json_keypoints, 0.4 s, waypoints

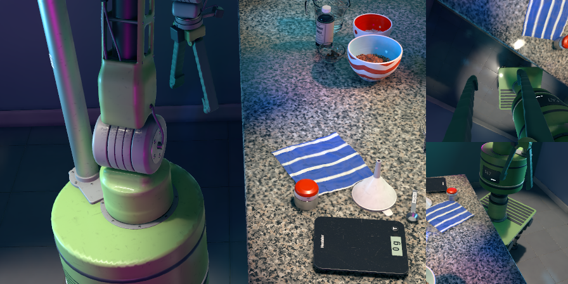R 378 272 1112, 0 1 -100, 12 -99 -1, 126. Camera -361 -1069 2232, 39 66 -64, 84 -54 -4
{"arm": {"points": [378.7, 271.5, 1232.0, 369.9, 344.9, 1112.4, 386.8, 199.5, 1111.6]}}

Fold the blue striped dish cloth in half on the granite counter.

{"arm": {"points": [418.1, 159.9, 1221.1, 389.2, 206.9, 1101.1, 447.6, 113.2, 1101.1]}}
